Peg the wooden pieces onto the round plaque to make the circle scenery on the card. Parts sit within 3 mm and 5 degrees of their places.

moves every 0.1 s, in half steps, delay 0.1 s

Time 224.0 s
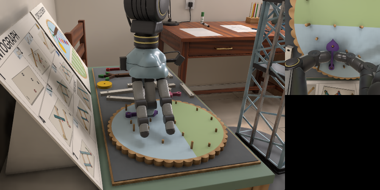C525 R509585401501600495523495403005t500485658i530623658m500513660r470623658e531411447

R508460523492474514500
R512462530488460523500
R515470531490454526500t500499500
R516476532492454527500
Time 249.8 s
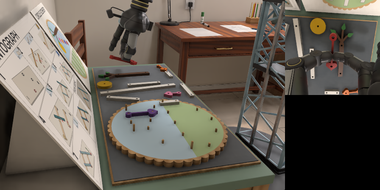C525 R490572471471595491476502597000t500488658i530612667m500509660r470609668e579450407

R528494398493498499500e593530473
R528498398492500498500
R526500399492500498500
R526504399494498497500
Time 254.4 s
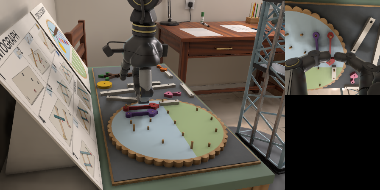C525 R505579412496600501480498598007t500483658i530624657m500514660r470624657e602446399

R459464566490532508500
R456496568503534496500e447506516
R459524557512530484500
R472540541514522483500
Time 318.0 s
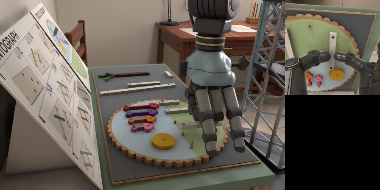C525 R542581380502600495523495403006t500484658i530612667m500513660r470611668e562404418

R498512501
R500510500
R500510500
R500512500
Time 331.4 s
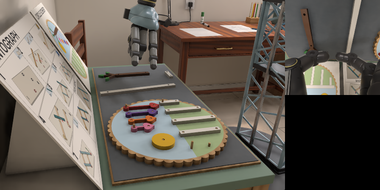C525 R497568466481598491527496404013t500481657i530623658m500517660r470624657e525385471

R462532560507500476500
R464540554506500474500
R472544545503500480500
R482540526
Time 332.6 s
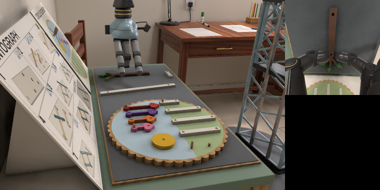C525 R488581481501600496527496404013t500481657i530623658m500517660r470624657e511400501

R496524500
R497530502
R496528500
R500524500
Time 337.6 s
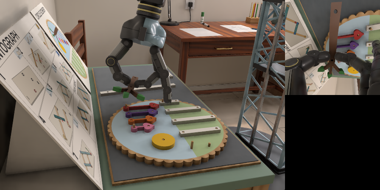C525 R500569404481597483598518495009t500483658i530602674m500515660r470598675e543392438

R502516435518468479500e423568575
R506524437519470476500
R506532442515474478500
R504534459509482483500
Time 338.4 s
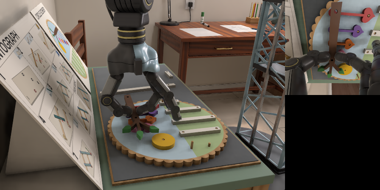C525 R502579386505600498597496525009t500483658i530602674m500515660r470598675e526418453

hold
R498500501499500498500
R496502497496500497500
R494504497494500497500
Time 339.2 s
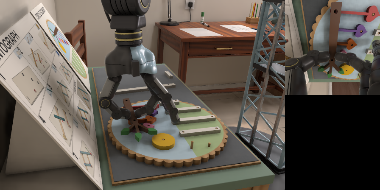C525 R501581385506600494597495525009t500483658i530602674m500515660r470598675e524421456

R501510502
R501508502
hold
R500502500
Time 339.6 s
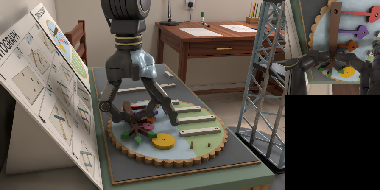C525 R501583385506600494597495525009t500483658i530602674m500515660r470598675e524423456

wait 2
Rt500502499m500497498
Rt500501500m500499500
Rt500499500m500501500
hold
Rt500498500m500502500
Ri500507495m500502500r500509495
R501494502i500513492r500517490
R502478508i500514491r500516490
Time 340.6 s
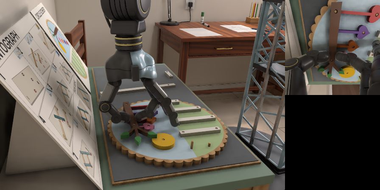C525 R501583385506600494597495525012t500481658i530603673m500517660r470599674e524423456

R507464521497500506500t500501500i500513490m500499500r500516489
R513460543493500516500i500510492m500499500r500512491
R520460557488500523500i500509492r500510493
R522470556488500520500i500509492
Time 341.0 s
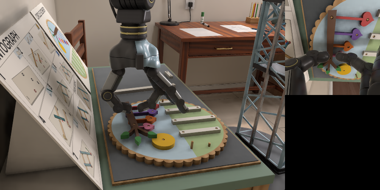C525 R502577390501600491597501525012t500481658i530617664m500517660r470619662e525412456

R518480549491500517500i500505496r500502498
R515488544493502513500i500505496
R514488542493502513500i500503497r500502498
R517486550494500515500i500501499r500504496e588474415
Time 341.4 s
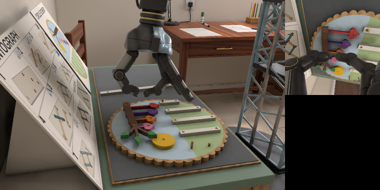C525 R506572401488598483596516523011t500482658i530624658m500516660r470622660e537396444

R525484573495500516500i500501499e594482413
R528482596497500515500e584488428
R532484611503500510500e554494456
R535490616506500503500e523496483
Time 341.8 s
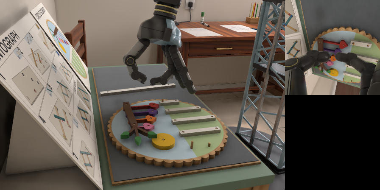C525 R511569416478595479594527522011t500482658i530623659m500516660r470622660e555391428

R535496616509500500500e506500494
R536500615508500498500e497508499
R538504614508500498500e491516500
R536506615508500498500e484520504
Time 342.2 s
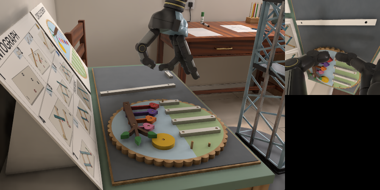C525 R518568440477596483593527523011t500482658i530623658m500516660r470622660e557391426

R533510612510500492500
R533514608513500486500
R529518605515500478500
R528524596517500472500e425502576
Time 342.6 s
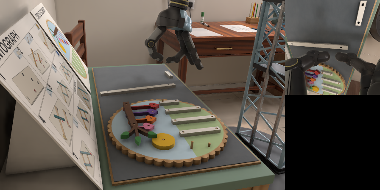C525 R525570464482598490595520525011t500482658i530623658m500516660r470622660e551395430

R522530584514500472500e434516566
R519536572512500473500e446530551
R513536548508500482500e463536532
R507534526e478536514
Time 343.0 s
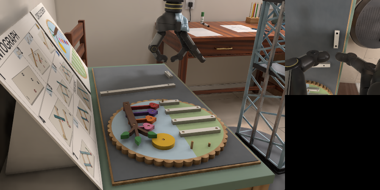C525 R531576483501600500596500527011t500482658i530623658m500516660r470622660e538399442

R503520510501500497500e490520506
Re499508498
hold
hold
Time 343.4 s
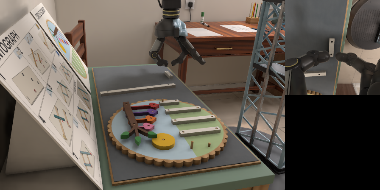C525 R532581487504600501596495527011t500482658i530623658m500516660r470622660e535404444

R499514498
R499526498
R499530498
R500528500
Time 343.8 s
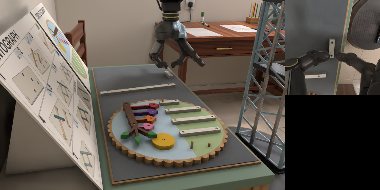C525 R532583486504600501596495527011t500482658i530623658m500516660r470622660e535407443

R500524500
R500518500
R500512500
R500506500
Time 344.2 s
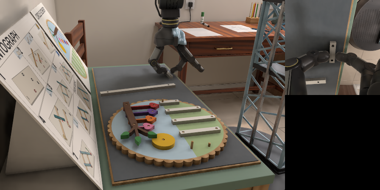C525 R532589486505600501596495526011t500482658i530623658m500516660r470622660e534412442

hold
hold
Rt500502500m500498500r500503497
Rt500505500m500495500
Rm500495500
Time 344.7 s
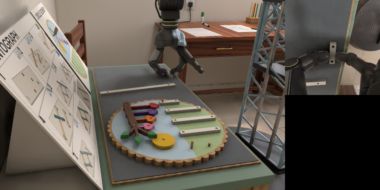C525 R532589486504600501596495526010t500482658i530623658m500516660r470621660e534413442

Rt500504500m500495500
Rt500500499i500501499m500498498r500503497
Rt500501498i500498502m500497497r500500499
Ri500496503r500499501
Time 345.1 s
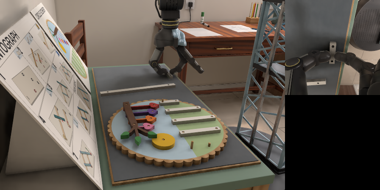C525 R532589486504600501596496526006t500484659i530623659m500514661r470620661e534413442

R500498500t500502499i500496503m500496499r500499501
R501492502i500497503r500499500
R501486502
R500480500
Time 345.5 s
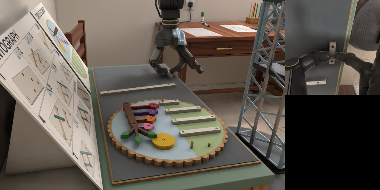C525 R532588486504600501596495526006t500483658i530616665m500513660r470617664e534413442

R499476498i500500499m500497498r500495504
R500474500
R501484502i500497502r500494504
Ri500495504r500498501
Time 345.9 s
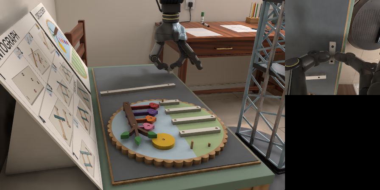C525 R532583486504600501596496526006t500483658i530616664m500513660r470613667e535408443

R500500500
Rr500500499
R500498500
R501486493
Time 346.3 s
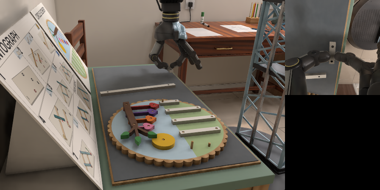C525 R532583486504600501596496527006t500483658i530611668m500513660r470611667e535407443

R501474481499504503500
R503468460497514511500
R505468440494524517500
R508472427488528520500
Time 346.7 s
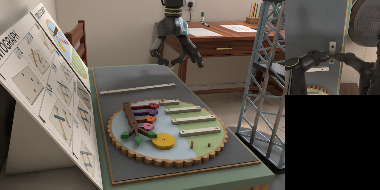C525 R532578480500600499598501520006t500483658i530611668m500513660r470610667e539402440

R506478424487530521500
R505482422486532519500
R506486416484532516500
R505488415483532510500
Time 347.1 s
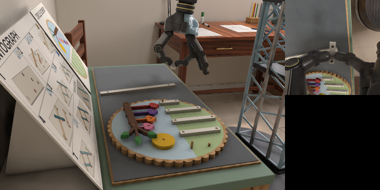C525 R533573463485598492599515496006t500483658i530611668m500513660r470610667e553399426

R505492415482532505500
R504492413485530502500e512474500
R505494410486530496500e504470507
R503494411487532493500e500474512
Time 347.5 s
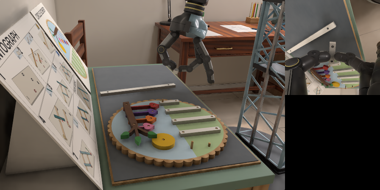C525 R534571444479597485594516471006t500483658i530611668m500513660r470610667e559395423

R504496413487532493500e499478510
R506496412487532493500
R505498410487530493500
R503500411487530493500
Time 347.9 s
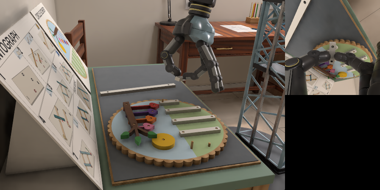C525 R536570425480596481585508447006t500483658i530611668m500513660r470610667e560390424

R503500411486532492500
R505500410488532491500
R503502411488530491500
R503504411491530489500
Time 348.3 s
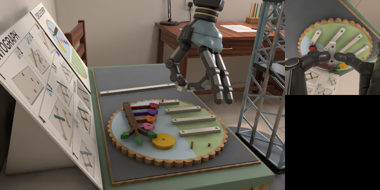C525 R537571406480595478570498429006t500483658i530611668m500513660r470610667e561389424

R503506411495532487500
R503506411500532484500
R502508414503530480500
R502510417509530479500
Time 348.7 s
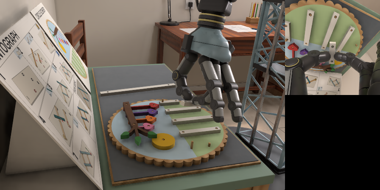C525 R538572387485597480550490414006t500483658i530611668m500513660r470610667e563392422

R499514420515530478500
R502516421516530480500
R502522430515526482500
R500524450510516490500e522550474
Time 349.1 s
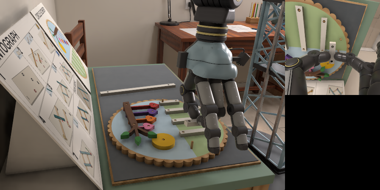C525 R538575370497600492529493404006t500484658i530611668m500513660r470610667e566400417

R501522470504508495500e515538482
R500514488e505520493
hold
hold
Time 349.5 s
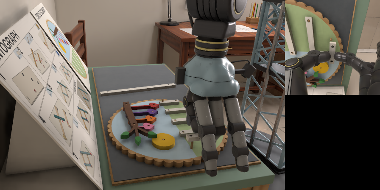C525 R539579365501600496523496403006t500484658i530611668m500513660r470610667e569408413

hold
hold
R504500503497498499500
R508500507
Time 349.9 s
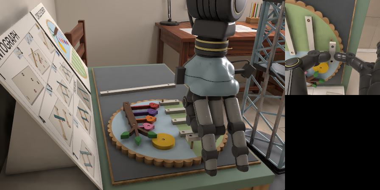C525 R539579365501600496523496403006t500484658i530611668m500513660r470610667e569408413

R509500509
R507504505
R504510503
R500512500
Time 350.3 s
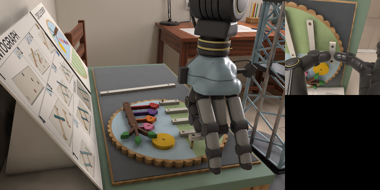C525 R540580366501600495524495403006t500484658i530611668m500513660r470610667e568407413

R500512500
R500510500
R500510500
R500512500
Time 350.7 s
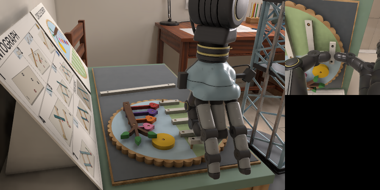C525 R540582366501600495524495403006t500484658i530611668m500513660r470610667e568410413

R500512500
R501512502499498498500
R501508502
R500506500500500500500
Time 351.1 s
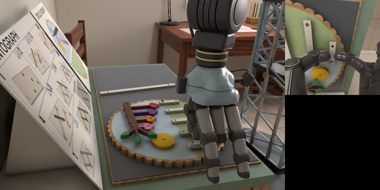C525 R540585366502600495524494403006t500484658i530611668m500513660r470610667e567412413

hold
hold
hold
Rt500502499m500499500
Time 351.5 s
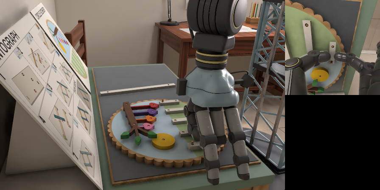C525 R540586366502600495524495403006t500484658i530611668m500513660r470610667e567413413

Rt500501500m500499500
Rt500499500m500501500
hold
Rt500498500m500502500
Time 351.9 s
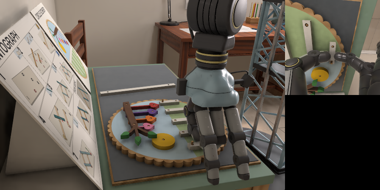C525 R540585366502600495524495403007t500483658i530611668m500514660r470610667e567413413

Rt500498500i500504497m500503500r500504498
Ri500509493r500508495
Ri500511492r500509494
R499492503i500509493r500509493
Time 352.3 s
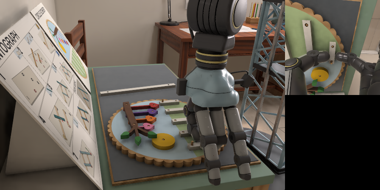C525 R540585366502600495524495403011t500482658i530616664m500516660r470616664e567413413

R498474505i500506495r500507495
R495454519495500503500i500503497r500505496
R488438544486500512500
R480436566478498519500i500503497
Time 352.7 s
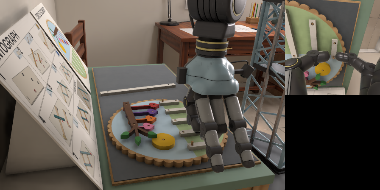C525 R539579368499600492524492403012t500481658i530622660m500517660r470624658e566407415

R475444583476498523500
R471458596479498523500
R469468604487496521500i500505496
R466476611494496515500
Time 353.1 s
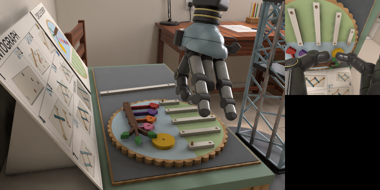C525 R533568386483596476528481406012t500481658i530622659m500517660r470624657e559390425

R460484614502496508500i500503497e454476553
R457492616507498505500e454482553
R459498615509498504500e457490549
R461504615509498500500e452496554
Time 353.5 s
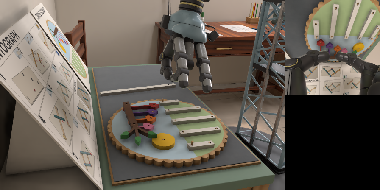C525 R524564410478595477532485406012t500481658i530625656m500517660r470624657e549384436

R460512614509496495500i500499501e444504563
R462516604507496492500e435508577
R470520581506496485500
R476520564504496479500
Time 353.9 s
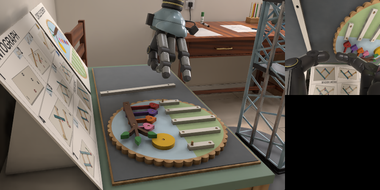C525 R516567433482597481534488407012t500481658i530625657m500517660r470624657e537385450

R478522556502496478500
R478526551502498478500
R481534547499498478500
R484538541499496478500
